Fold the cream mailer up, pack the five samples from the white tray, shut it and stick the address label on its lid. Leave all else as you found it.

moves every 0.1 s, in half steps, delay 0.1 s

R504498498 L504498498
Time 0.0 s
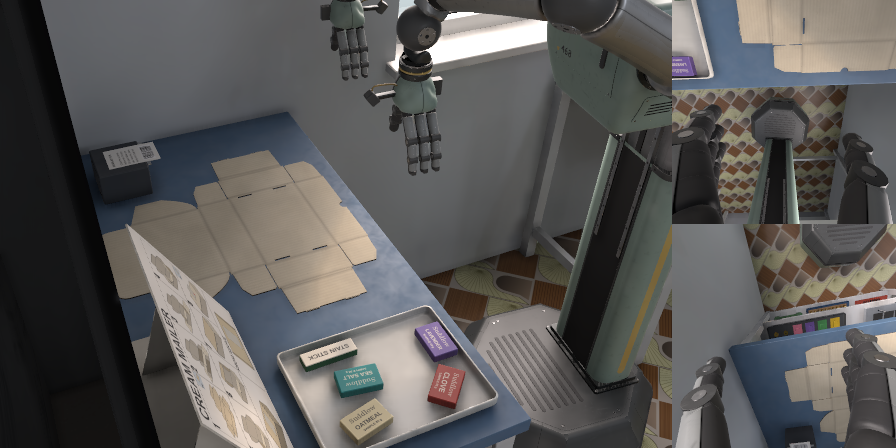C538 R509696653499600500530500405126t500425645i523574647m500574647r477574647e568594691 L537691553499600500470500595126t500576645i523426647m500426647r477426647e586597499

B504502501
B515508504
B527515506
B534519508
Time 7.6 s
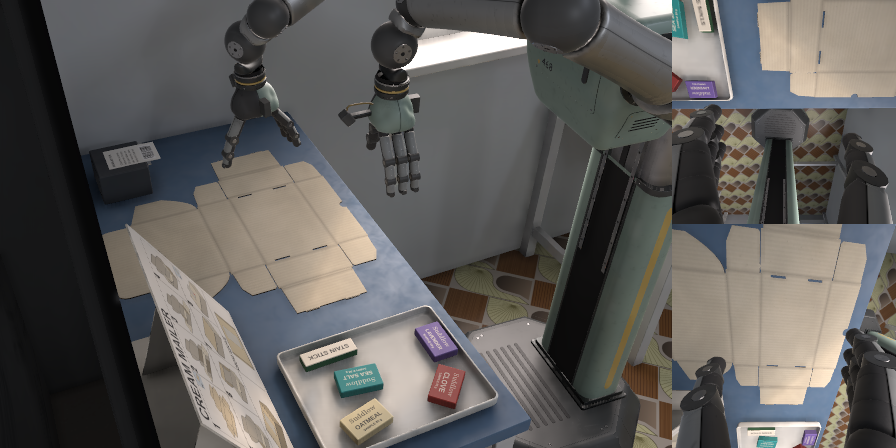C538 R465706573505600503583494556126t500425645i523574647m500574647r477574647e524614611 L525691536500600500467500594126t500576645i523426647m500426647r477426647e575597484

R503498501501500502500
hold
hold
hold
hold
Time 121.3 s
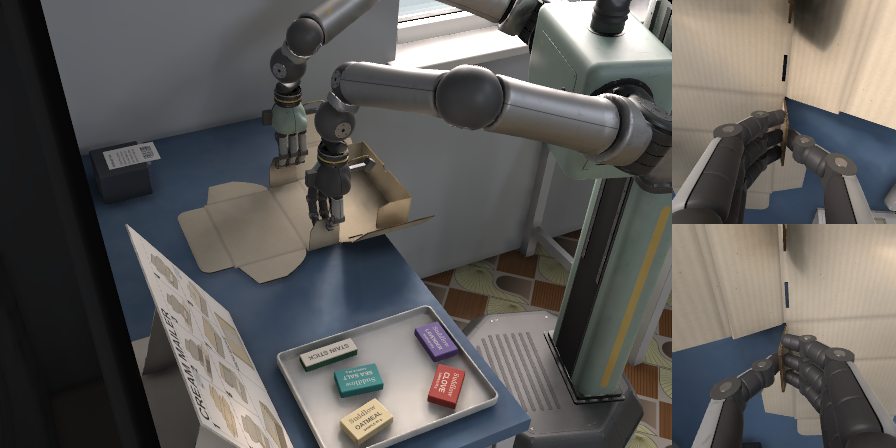C538 R476736607496600498540500409000t500491644i523506645m500506646r477505646e538641650 L499736550495600498540500409000t500508644i523493646m500493646r477493646e553638503

B523511500
B533515500
B540518500
B543519500
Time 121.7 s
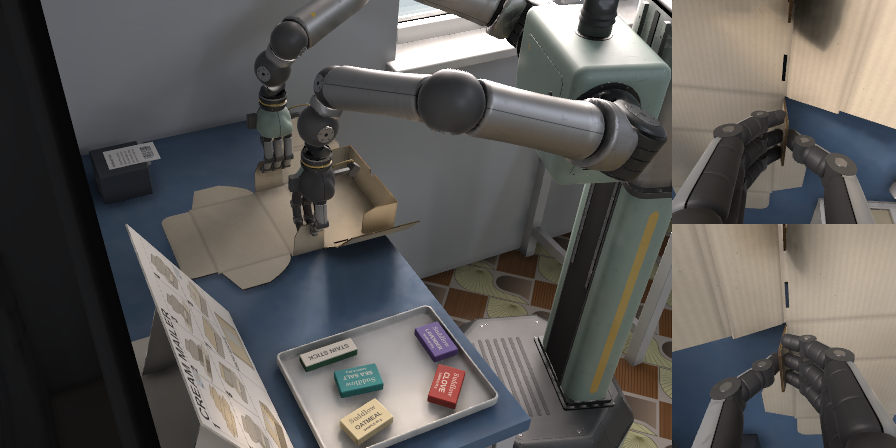C538 R464736600496600498540500409000t500491644i523506645m500506646r477505646e526641643 L486737543495600498541500409000t500508644i523493646m500493646r477493646e541638496

B540518500
B535516500
B526512500
L505496502 B514506500
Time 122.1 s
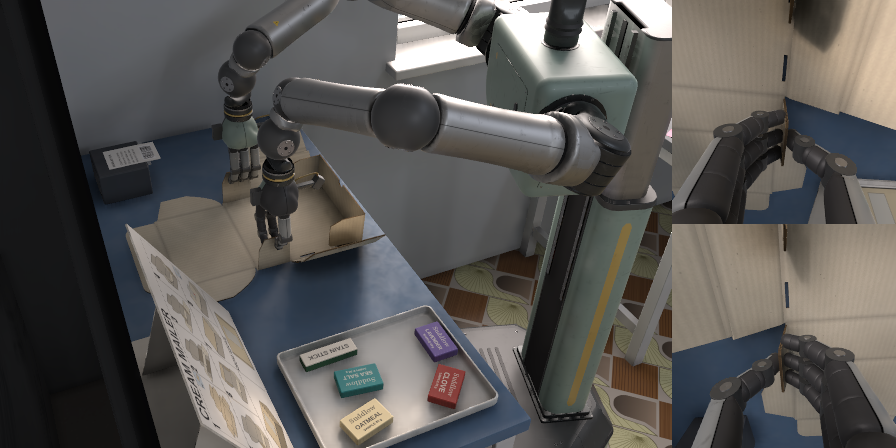C538 R449736591496600498540500409000t500491644i523506645m500506646r477505646e512641635 L472737534495600498540500409000t500508644i523493646m500493646r477493646e526638487

hold
Ri500487494m500481490
Li500514493r500518491
hold
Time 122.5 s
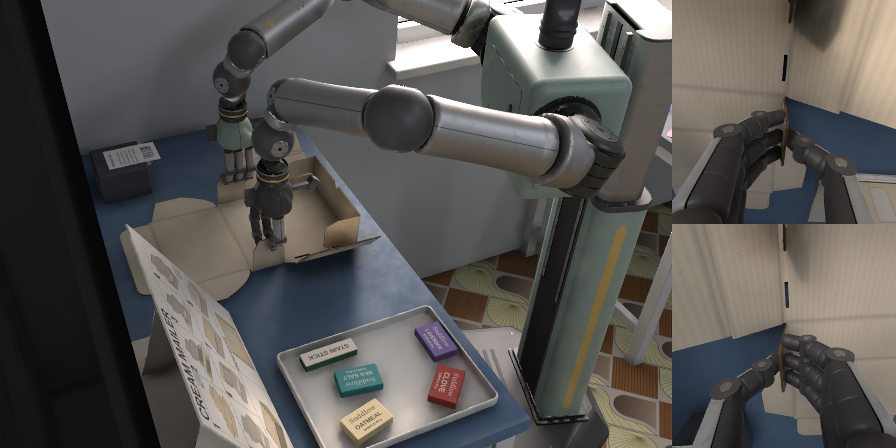C538 R449736592495600498540500409000t500491644i523506646m500506646r477505646e511641635 L472736535495600498540500409000t500508644i523493646m500493646r477493646e526638487

hold
hold
hold
hold
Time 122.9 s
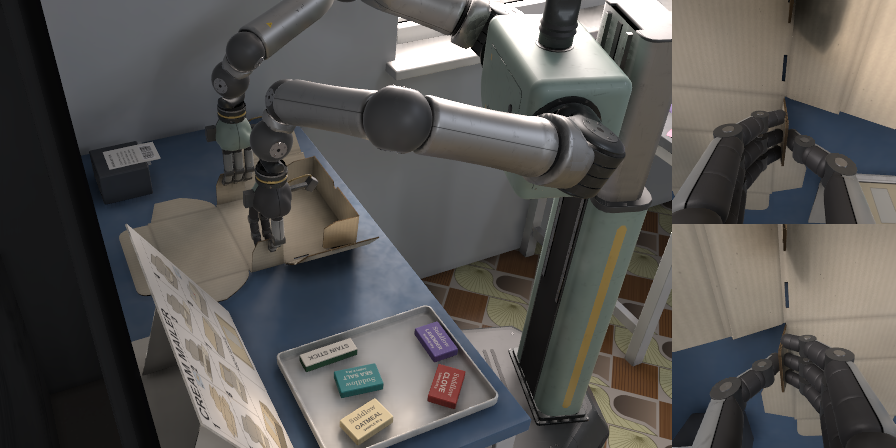C538 R448736591496600498540500409000t500491644i523506646m500505646r477505646e511641634 L471737534495600498540500409000t500508644i523493646m500493646r477493646e525638487

hold
hold
R496498497 L495498496
R490498494 L490498494
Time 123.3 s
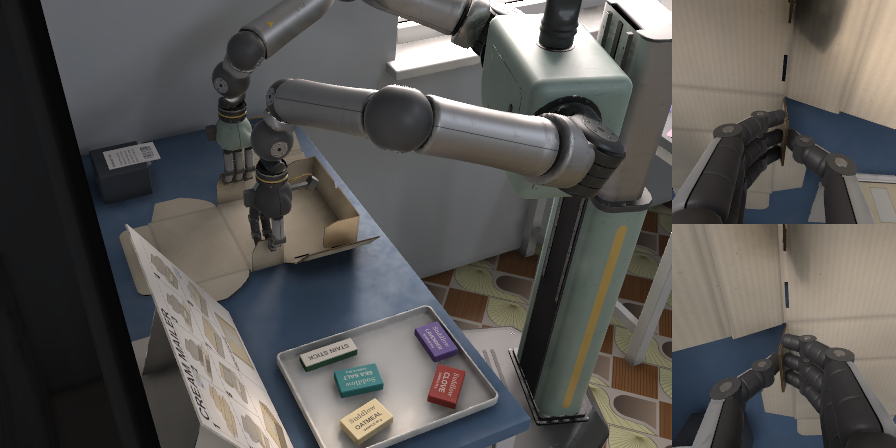C538 R448736591496600498540500409000t500491644i523506646m500505646r477505646e511641634 L471736534495600498540500409000t500508644i523493646m500493646r477493646e525638487

R487498493 L487500493
R489500497500500504500 L490500494499500503500
R504498503495500516500 L503496501492500515500
R520496507488500527500 L516494509488500527500
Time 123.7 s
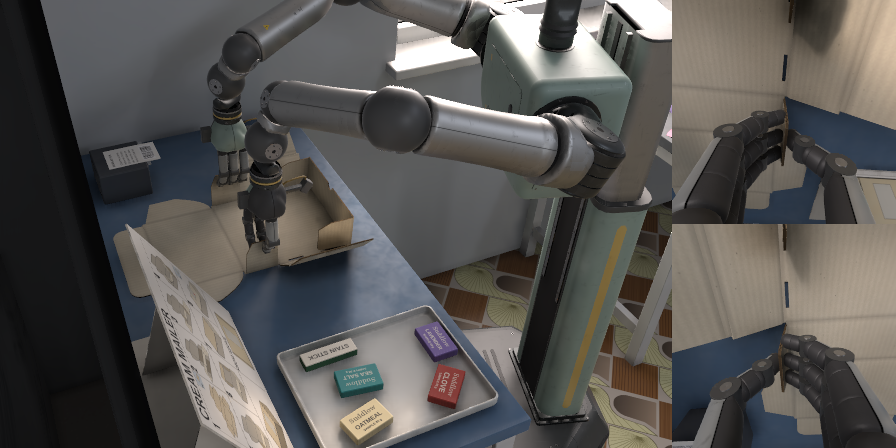C538 R446736590491600496540500409000t500491644i523506645m500505646r477505646e511641636 L468737533491600496540500409000t500508644i523494646m500493646r477493646e525638487

R528496510484500534500 L526494515484500534500
R529500512485500535500 L527498512484500534500
R525504509485500535500 L525502509484500534500
R525510509486500533500 L524508507484500534500e496490534
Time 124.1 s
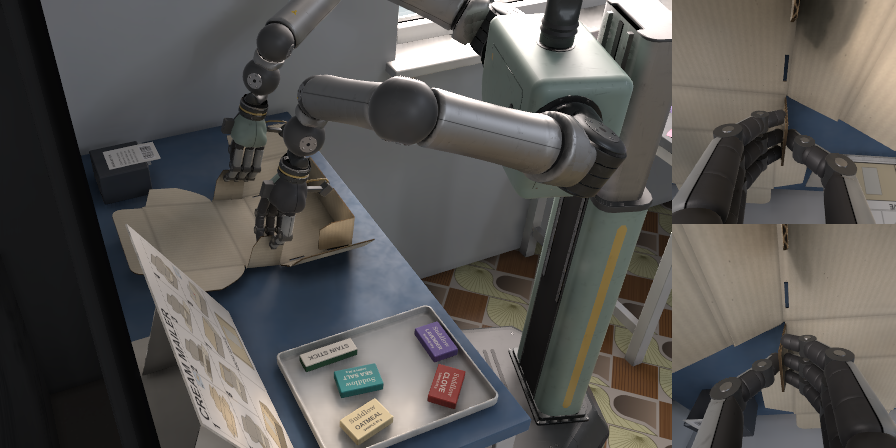C538 R450735592466593485540500408000t500491644i523506645m500505646r477505646e517641658 L473735536466593485540500408000t500508644i523494645m500493646r477493646e527634488

R525514509485500531500t500528483i500488495 L524512507486500533500e494492547
R526518511486500528500 L525516509488500527500
R527522512493500517500 L527520508491500516500
R529526512499500503500 L527526508497500504500i500513495r500519490
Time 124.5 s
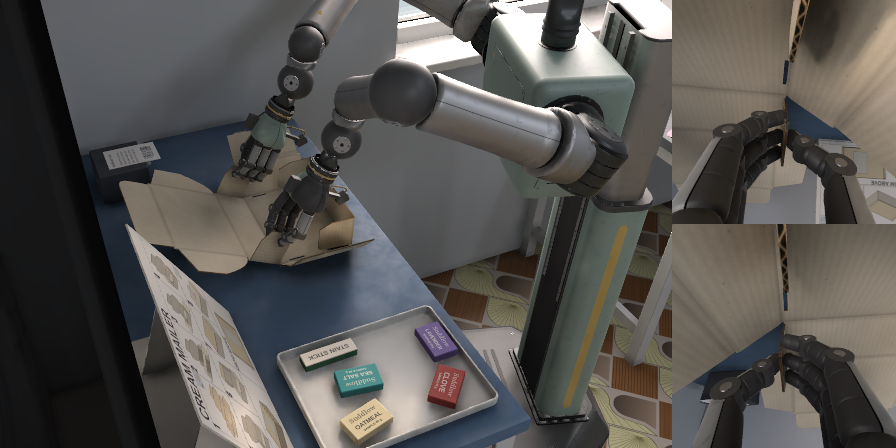C538 R455735594448582477540500408000t500491644i523506645m500505646r477505646e522645671 L477735538448582478540501408000t500508644i523494645m500493646r477493646e526632496

R529530512506500490500e500500500 L529528507503500489500
R533534514511500478500t500528482i500487493m500483492e492490481 L533534510508500477500t500473483i500515493r500516493
R530540513514500467500 L530540509512500468500
R523538513517502464500 L523538505514498463500
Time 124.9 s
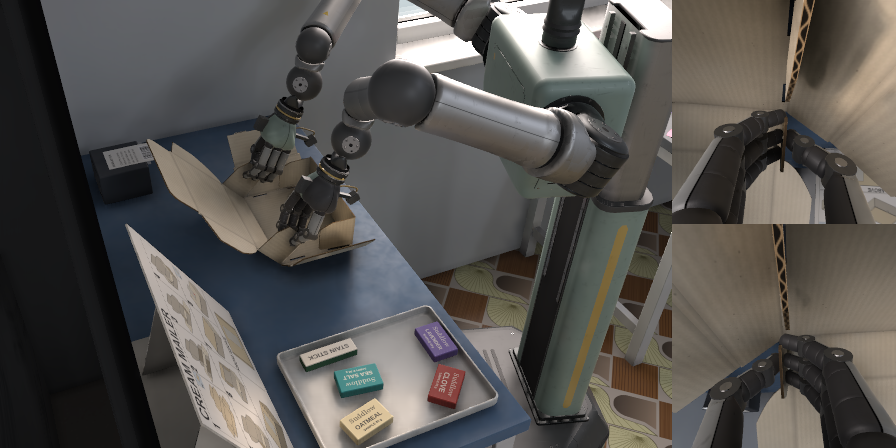C538 R461739596457588481541500409000t500491644i523505646m500505646r477506646e522643669 L483739540456588482539501408000t500507643i523493647m500493646r477493646e525634494

R517540511517502464500 L518540504516498462500
R515540510515502465500 L513540502515500465500
R511534508513502470500 L510534501512500471500
R510528506511502478500t500526484r500483492 L510526501508498477500t500478486
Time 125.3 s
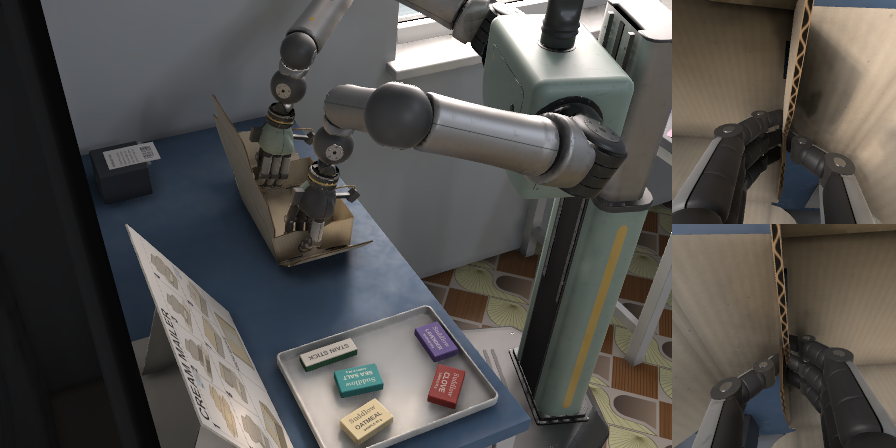C538 R464745597478597490541500409000t500494643i523504645m500505646r477505646e517644661 L486746542478597491540500408000t500503642i523493646m500495645r477494646e524640488

R509518504507502487500 L509516500506500485500
L507514501t500483490i500512494m500510495r500512495
L503510505t500494497i500504498m500504499r500504499
L501506511t500499500i500500499m500501500r500501500
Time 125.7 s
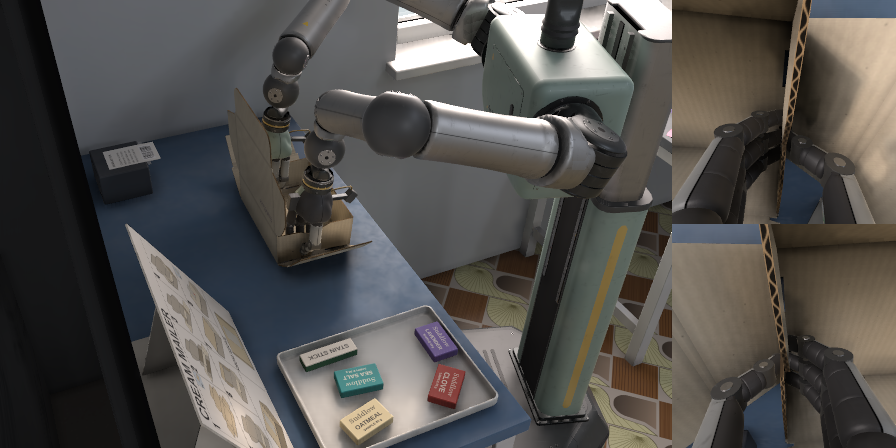C538 R464746597482598491540500409000t500493643i523504645m500506647r477505645e516644658 L486746542482598493539501408000t500505642i523492647m500494645r477494645e524641488

L502506508t500500499i500500499m500500499r500499500
Ri500489495m500482491r500484493 Lt500499499i500500499m500500499
R504512507 L504504503501498497500t500499499m500500499r500499500
Lt500501499i500498500m500499500r500497500
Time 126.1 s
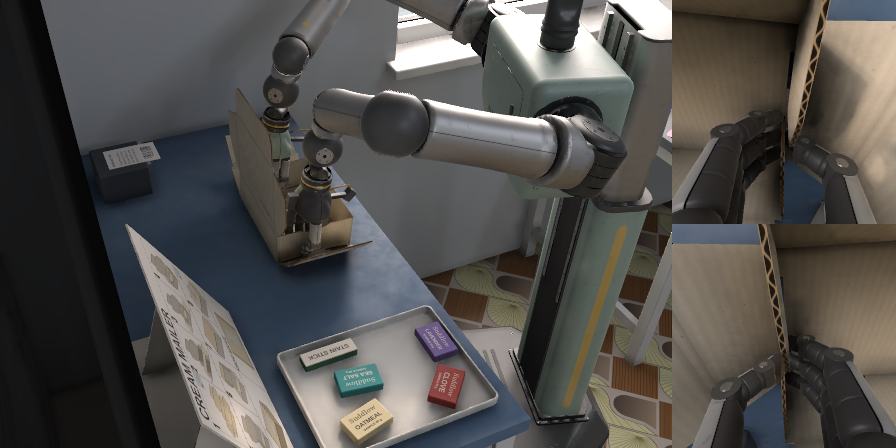C538 R464746597482598491540500408000t500493643i523505645m500506647r477505645e516644658 L486747543483598493540500408000t500507643i523490647m500491646r477492646e524641489

Lt500507500i500493500m500494500r500492500
Lt500513501i500489500m500490500r500488500
Ri500488494m500480490 Lt500515502i500492500m500489500r500491501
L500500500t500508502i500496500m500494501r500495501
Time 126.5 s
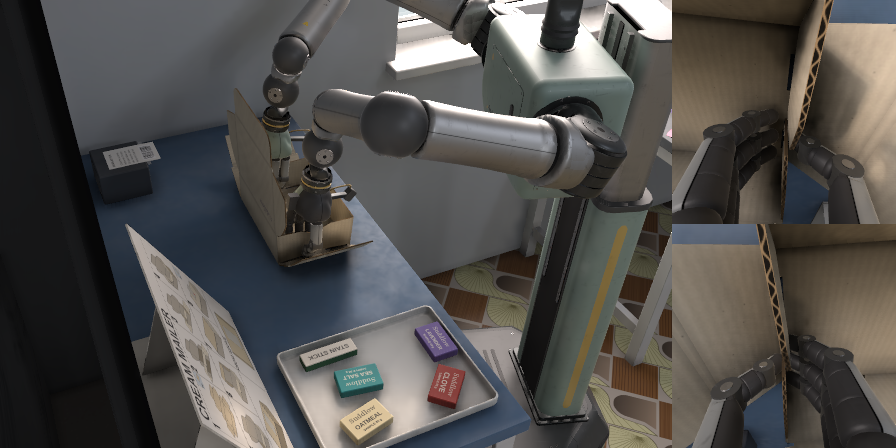C538 R464746597482598491540500408000t500493643i523505645m500506647r477505646e516644658 L487747544484598493540500409015t500516643i523482647m500483646r477482646e524642489

Lt500507502m500498501
L502496499t500505502
L507468501t500505502m500501500e507478501
L511440503t500505502e516460496
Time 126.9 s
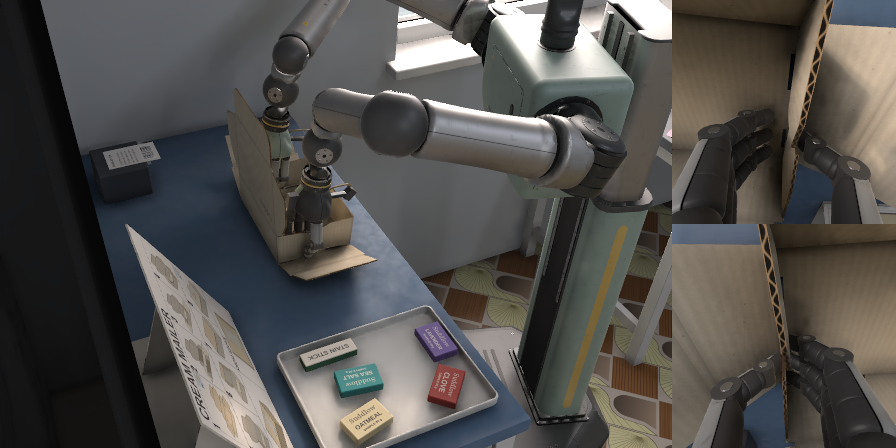C538 R464746597482598492540500408000t500493643i523505645m500507647r477506646e516644658 L487745544484598493540500409023t500521645i523481647m500481647r477481647e524640489

L512424505t500500501e519454494
L514422504t500501500i500498500m500498500r500498500e520456496
L508410502500500496500t500502499i500496500m500495500r500495500e526448497
L506404494501500493500i500496500e537434500
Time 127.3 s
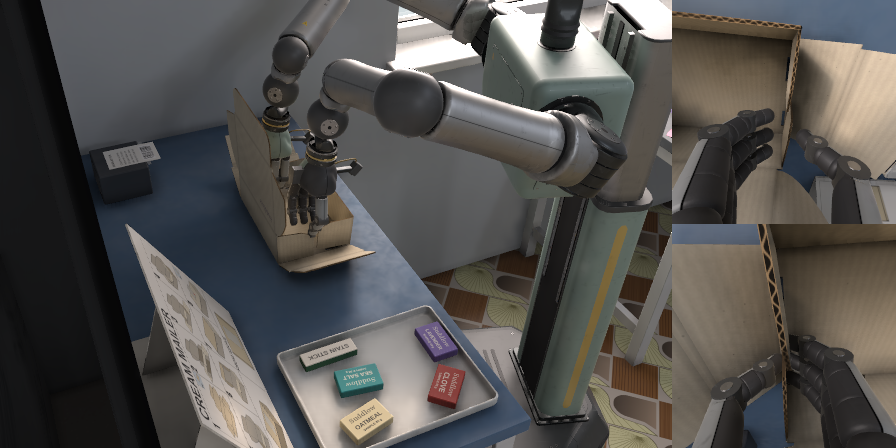C538 R464746597482598492540500408000t500493643i523505645m500507647r477506646e516644658 L489727544485599493540500408026t500523646i523480647m500480647r477480647e530629487

L515414469500500491500m500497500r500497500e544438481
L530436443500500491500e544460451
L541464421500500491500e540484428
L546486409501500490500e543494420
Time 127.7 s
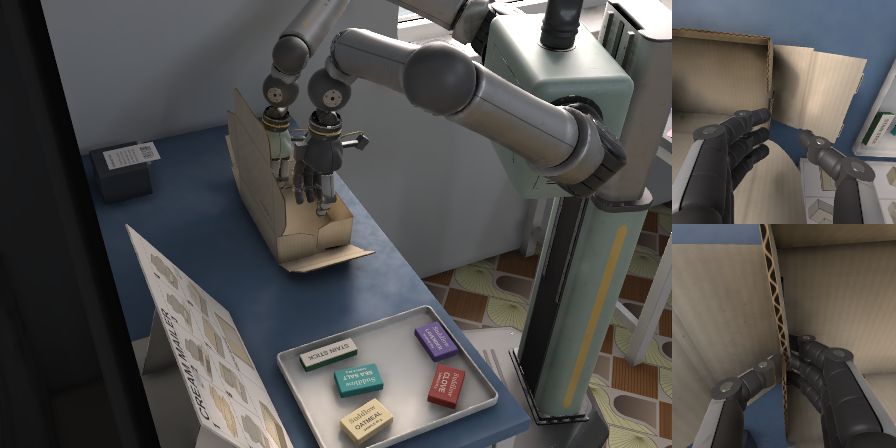C538 R464746597482598491540499408000t500493643i523505645m500507647r477506646e516644658 L495712533490599494540498408030t500525645i523477647m500477647r477477647e539619477

L549500405501500490500e555486425
L549502405500500491500e557488430
Rt500526484m500479489 L547514411500498491500e547508431
L540532423500498491500e531524440
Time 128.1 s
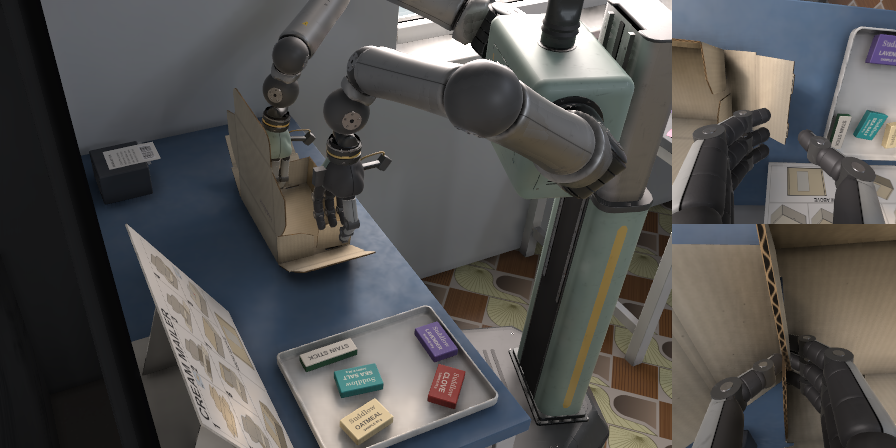C538 R464746597482598492540500408000t500493643i523505645m500507647r477506646e516644658 L506714512497600495540497409030t500525645i523477647m500477647r477477647e551618460

L526564452500500491500e500542462
L510584481501500493500e471554484
L503560496500500496500e473538496
L501520502e488514500
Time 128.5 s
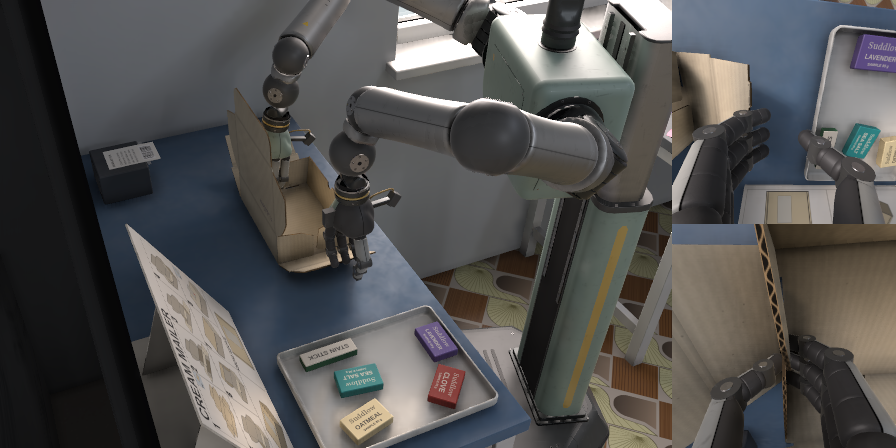C538 R464746597482598492540500408000t500493644i523505645m500506647r477506646e516644658 L509728505502600495540495409030t500525645i523477647m500477647r477477647e549627455

R505514509503500496500
L502498504
hold
hold
L499500503
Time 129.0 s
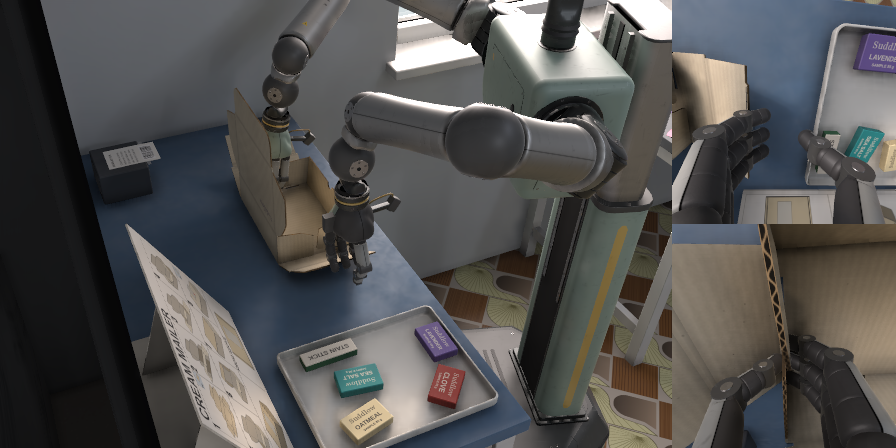C538 R464746597482598492541500409000t500493644i523505645m500506647r477506646e516644658 L509728506502600495540495409030t500525645i523477647m500477647r477477647e549627455

L497500504
hold
Ri500489495m500478488r500484493
hold
L501498502
L504502495509500504500m500501500r500501500
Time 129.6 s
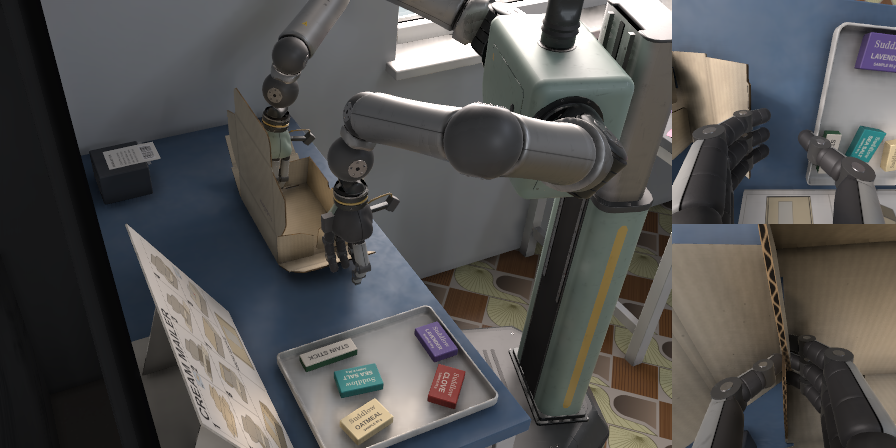C538 R464746597482598492541500409000t500493644i523505646m500506647r477506646e516644658 L509728506502600495540495409030t500525645i523477647m500477647r477477647e549627455

L514508483527500512500
L515514482538500516500m500500499r500500499
L508520493536500517500m500499500e571578413
L499524507532500512500r500499500e552578437
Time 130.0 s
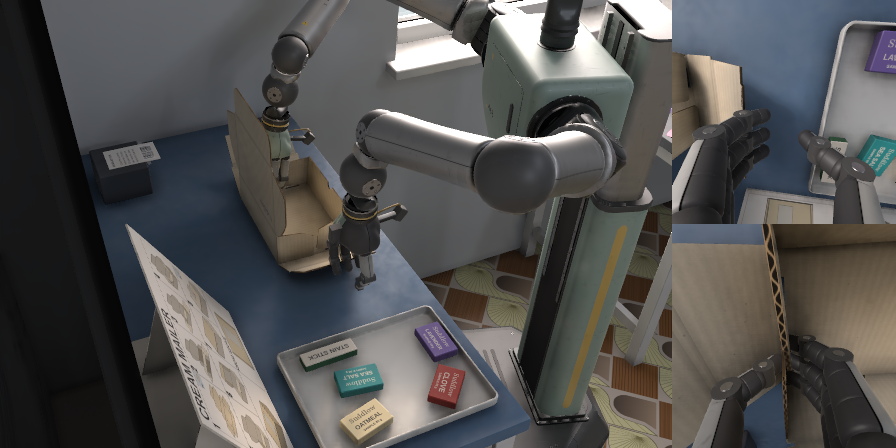C538 R465746597482598492541500409000t500493644i523506646m500506647r477505646e516644658 L511731503493599515540517410030t500525645i523477647m500477646r477477646e563639437

L496524514532500512500e553568451
L491514525524500510500t500502500i500498500m500498500r500498501
L483498548509500504500
L473472563496500500500t500504500i500496500m500497500r500497500
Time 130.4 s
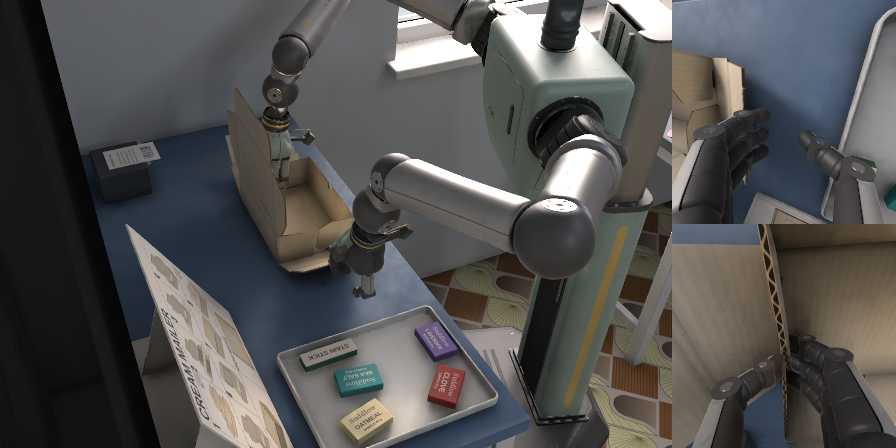C538 R465746597482598492540500408000t500493644i523506646m500506647r477504645e516644658 L509735507486593533538536415032t500526645i523477646m500476647r477476647e567647432

Ri500487493m500477487r500488494 L472452565492500498500t500504500i500492501m500496500r500496500
Ri500487494r500492497 L477452558t500503500m500496500
L481472549504500503500t500504500i500491500m500493500r500493500e470478528
L484486545512500505500t500502500i500494500m500496500r500495500e482494517
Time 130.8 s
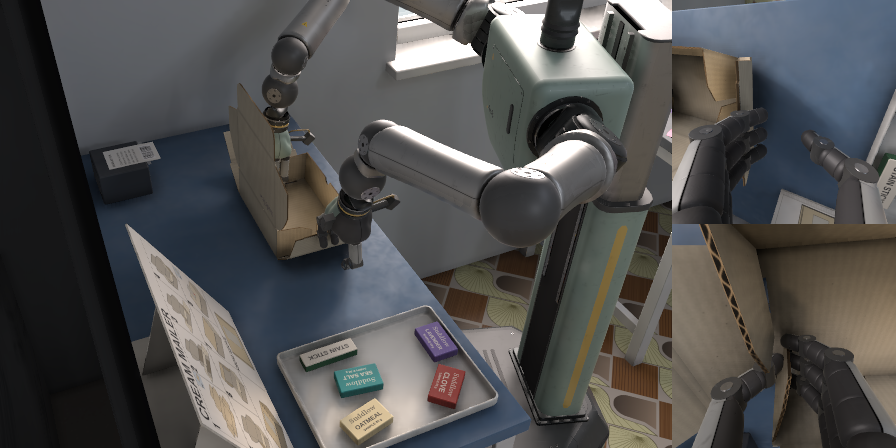C538 R464747598483598492540500408000t500493643i523506646m500507647r477501645e516644658 L503726520486594531537534414038t500529645i523473647m500473646r477473647e558640440

L483492544514500504500t500504500i500492500m500493500r500493500
L484500545517500507500i500495500m500497500r500496500
L482510546522500511500t500506500i500493500m500496500r500496500
L483514544525500512500t500504500i500496500m500499500r500499500
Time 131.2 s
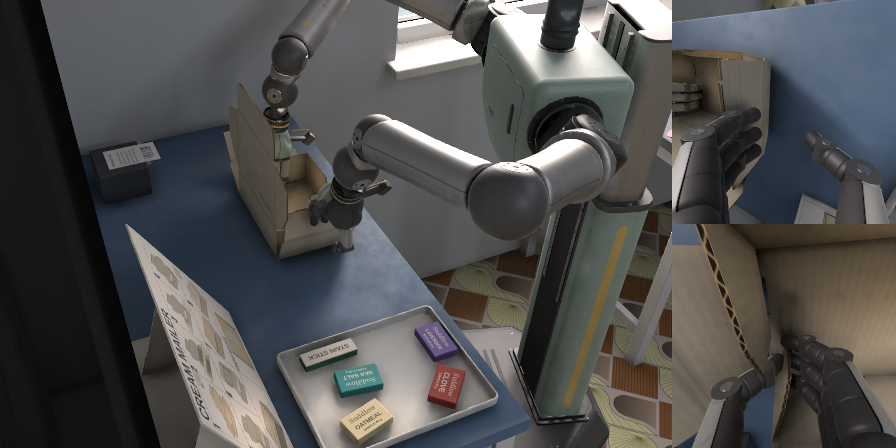C538 R464747598483598492540500408000t500493643i523506646m500507647r477501645e516644658 L499725530482589543535546419048t500532645i523465646m500467646r477467647e556644440

L484516543526500511500t500506500i500493500m500495500r500496500
L482522546525500512500t500503500i500496500m500497500r500498500
L478532555522498511500t500506500i500493500m500494500r500495500
L480534554504500503500t500503500i500496500m500498500r500498500e449512537
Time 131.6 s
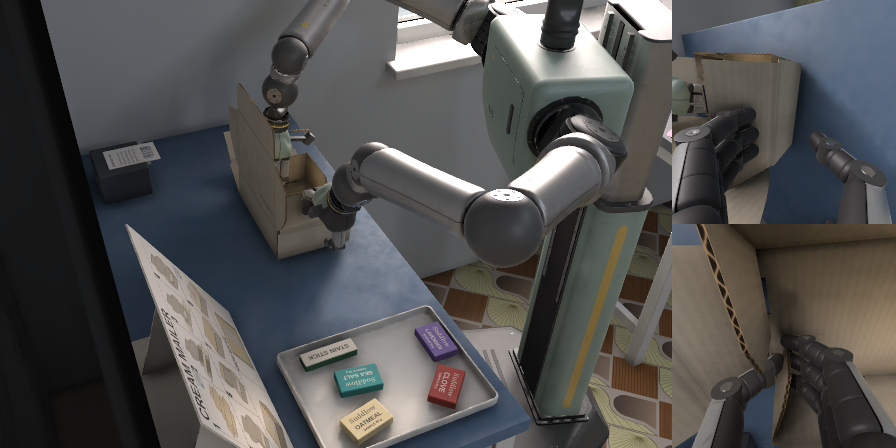C538 R464747598482598492540500408000t500493643i523506646m500507647r477501645e516644658 L495729539475578558531563429056t500537645i523461646m500464646r477464647e553653439

Rm500476486r500493497 L483526544473500488500t500503500m500498500r500497500e419458581
L488518532455500479500t500499500i500503500m500502500r500501500
L493514520453500480500i500505500
L498516508454500482500t500497500i500503500m500503500r500503500
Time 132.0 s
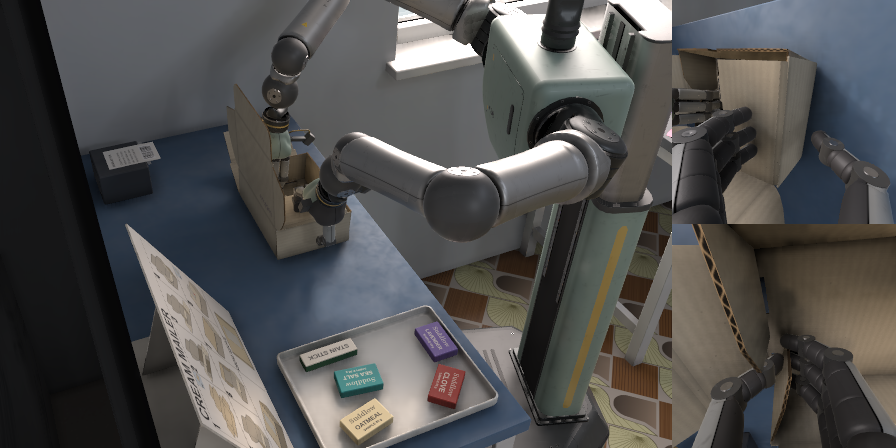C538 R464747598483598492540500408000t500493643i523505646m500507647r477501645e516644658 L491734548482589543536546419060t500540645i523459646m500462646r477462646e538644458

L498516501453500480500t500497500i500505500m500503500r500503501
L498512501462500484500i500501500m500501500r500501500
L500504500480498493500t500495499i500502500m500502500r500502500
Li500501500
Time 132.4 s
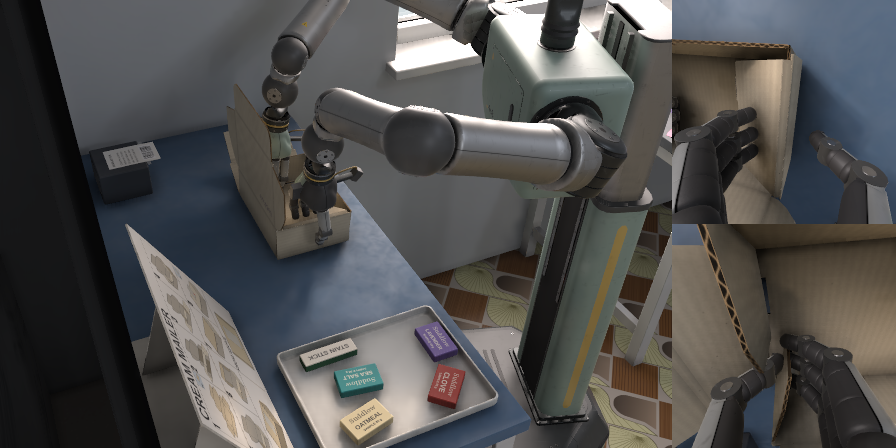C538 R464747598483598492540500408000t500493643i523505646m500507647r477502645e516644658 L491737549492598518539519410055t500537645i523463646m500464646r477464646e530638475

Lt500495499i500503500m500503500r500503500
Lt500501500m500501500r500501500
Lm500502501r500502501
L502504499491500500500t500498501i500499501m500500501r500500501
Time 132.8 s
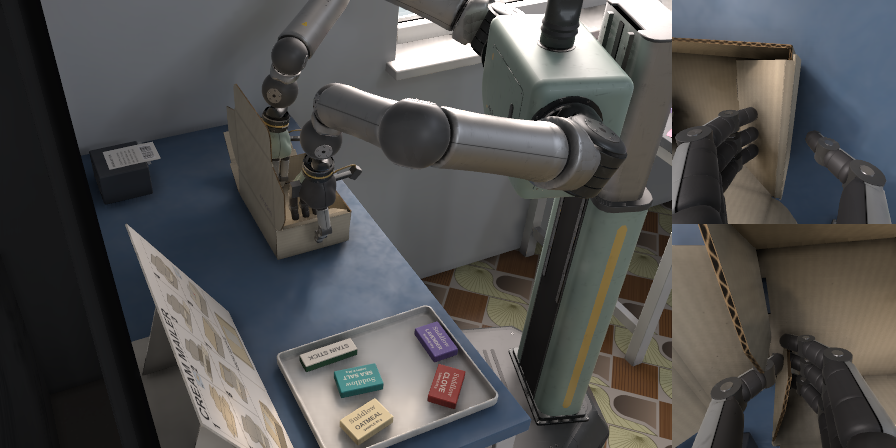C538 R464747598483598492540500408000t500493643i523505646m500507647r477502645e516644658 L491737549492598517539519410052t500534644i523463646m500464646r477464646e529637476

Rt500525485m500475486 L500508504480498502500i500501500m500501500r500501500e485484556
L499508510474496503500t500494500i500503500m500502500r500502500e481480579
L497508511472496506500t500495499i500504499m500503499r500503499
L499510510472498506500t500495499i500504500m500504500r500504500
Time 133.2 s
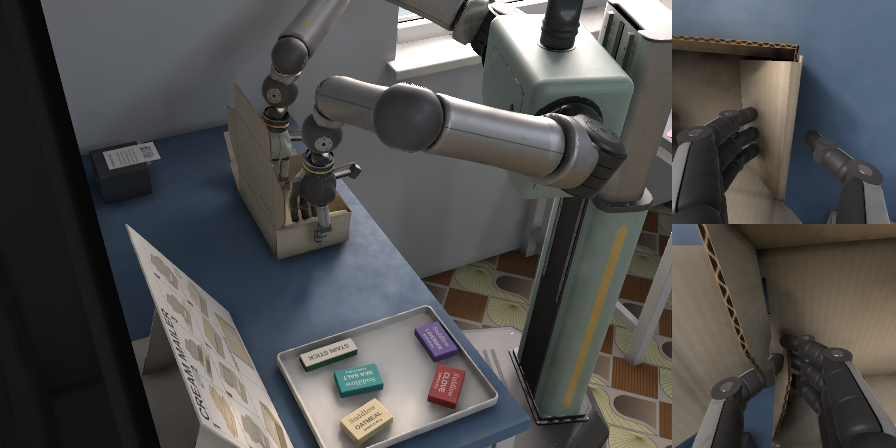C538 R464747598483598492540500408000t500493643i523505646m500507647r477502645e516644658 L490738551490599504540508409048t500531645i523464646m500465646r477465646e526634489

L499510510472498506500t500496499i500504500m500504500r500504500
L500510504475496509500i500504500
L502510499480498513500t500497500i500504500m500503500r500503500
L504512495483498519500t500496500
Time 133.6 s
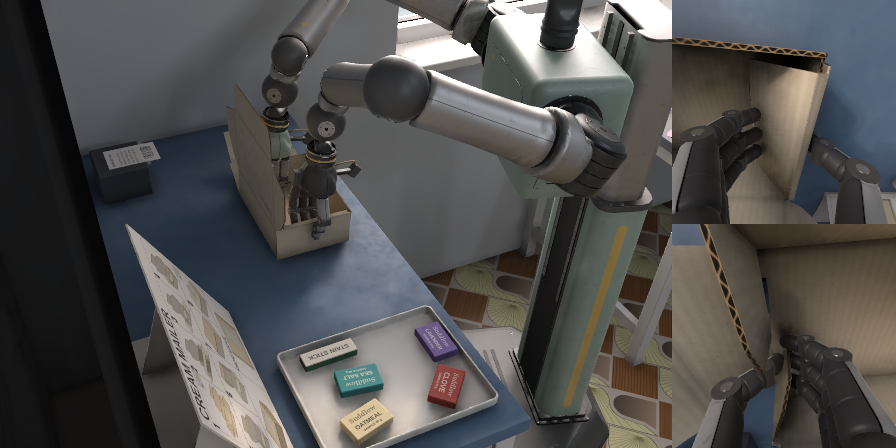C538 R464747598483598492540500408000t500493643i523505646m500507647r477502645e516644658 L490740553485598486542493409041t500528644i523468646m500469646r477469646e524633504

L505514493484498520500i500503500m500502500r500502500
Rm500474485r500493497 L505512493486498517500t500496500i500503500m500502500r500502500
L505510493489498513500i500504500m500503500r500503500
L505510493491498512500t500497500i500504500
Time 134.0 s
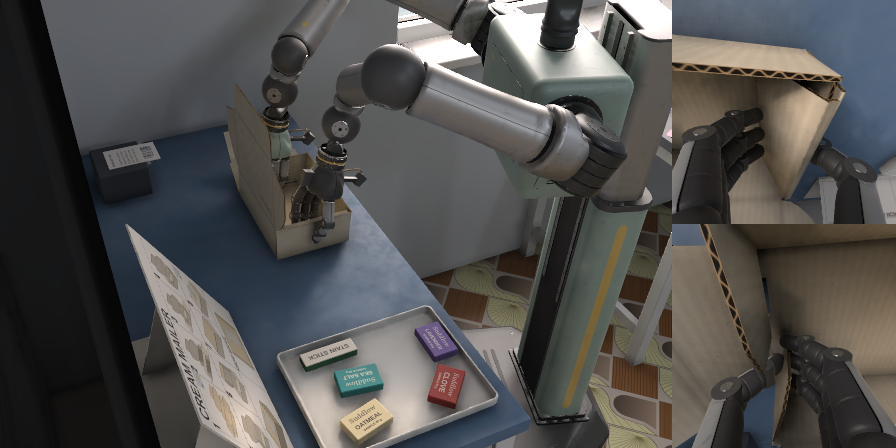C538 R464747598483598492540500408000t500493643i523505646m500507647r477502645e516644658 L491743552473593476544489411035t500524644i523470646m500472646r477472646e524634512

L504510491492500511500i500504500m500503500r500503500
L504508491500502509500t500498500i500504500
L506506490512508509500t500498500i500504500m500503500r500502500e501492465
L508504489522512511500t500498500r500502500
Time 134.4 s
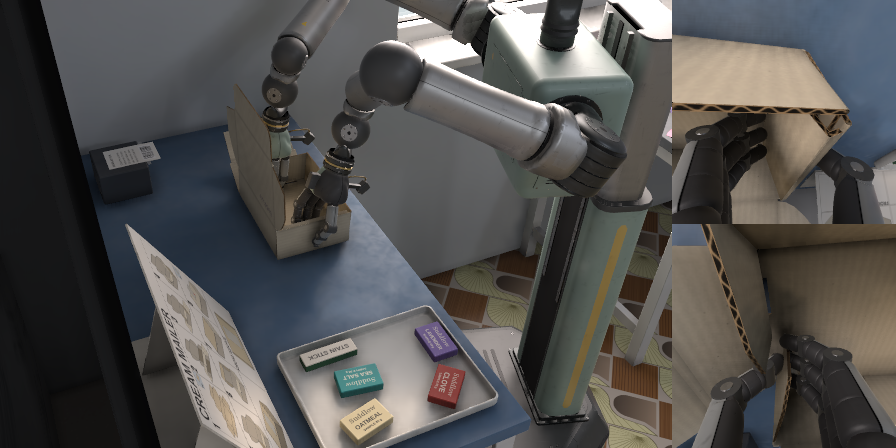C538 R464747598483598492540500408000t500493643i523505646m500507647r477502645e516644658 L491745551466590474544492411029t500522644i523473646m500474646r477475646e524634511

L508500489526512511500t500497500i500504500m500503500r500503500
L507500492526512511500t500496499
L508500493526514511500t500496499i500506499m500504499r500503499
L508498493521512509500t500495498i500506499m500505499r500504499
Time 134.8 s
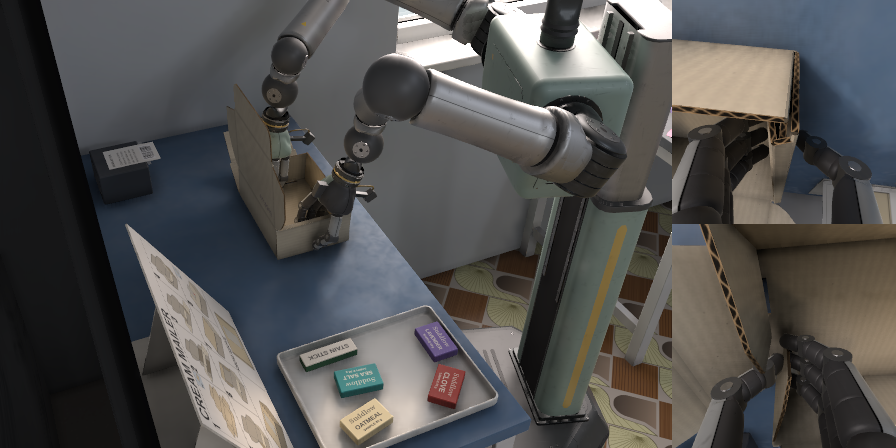C538 R464747598483598492540500408000t500493643i523505646m500507647r477502645e516644658 L492745549456590495535512407025t500519644i523474646m500476646r477477646e525634494

Rm500474484r500494497 Lt500495499i500506499m500505499
R507508496t500513493i500494497m500486493r500497499 Lt500495499i500506499m500505499r500504500
R509506491t500501500i500499500m500499500r500500501 Lt500495499i500506499m500505499r500504500
R510504490t500499500i500501500m500501500r500501500 Lt500495499i500507499m500506499r500504500
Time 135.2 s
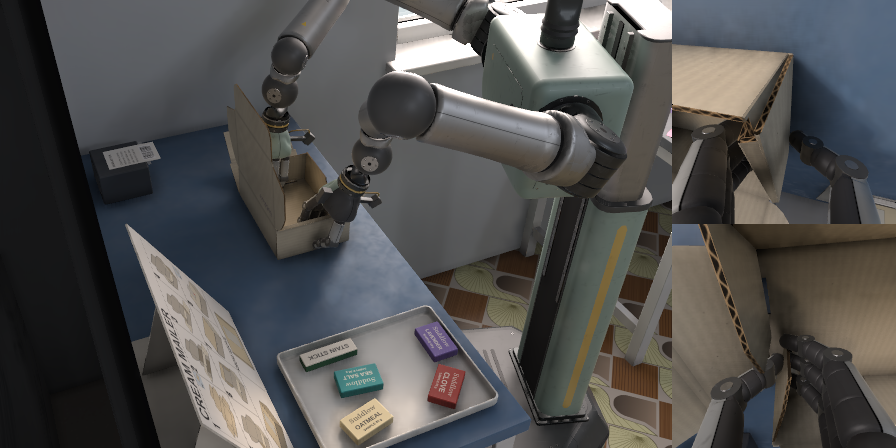C538 R465747597483598492540500408000t500492643i523505646m500507647r477502645e516644658 L492745549453588502531519407017t500514642i523478646m500479646r477481646e526634490

Ri500501500 Lt500494498m500506499r500504499
Rt500500499i500501500r500501500 Lt500493498i500506499r500505499
R504502498t500499500i500502500m500500499r500502500 Lt500492497i500505499m500505499r500505499
R504500498t500495499i500507500m500504499r500506500 Lt500491497i500505499m500505499r500505499
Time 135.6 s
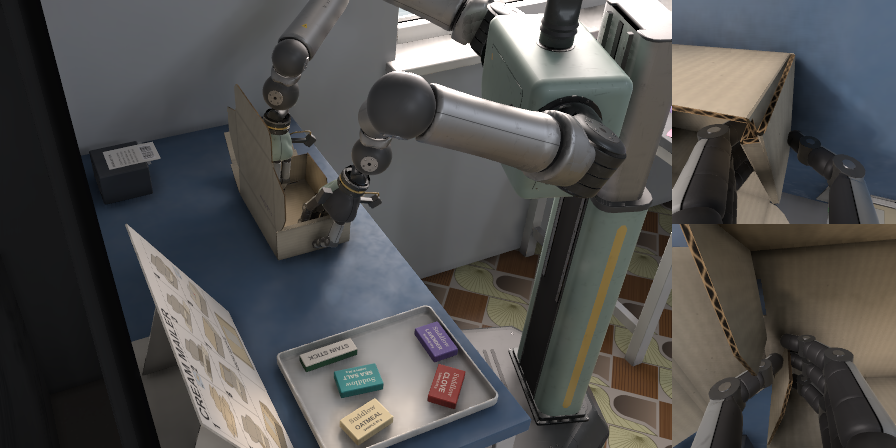C538 R465747596483598493540500408001t500490644i523505646m500509647r477503645e515644657 L492745549454589502531519407010t500511642i523483646m500484645r477484645e526634490

Rt500489500i500513500m500510499r500513500 Lt500491497m500505499r500505499
Rt500486501i500516501m500511500r500514501 Lt500490496i500505499m500506499r500506498
Rt500491501i500516501m500507500 Lt500490496i500505499m500506499r500507498
Rt500496501i500513501 Lt500489495i500506499m500507498r500508498
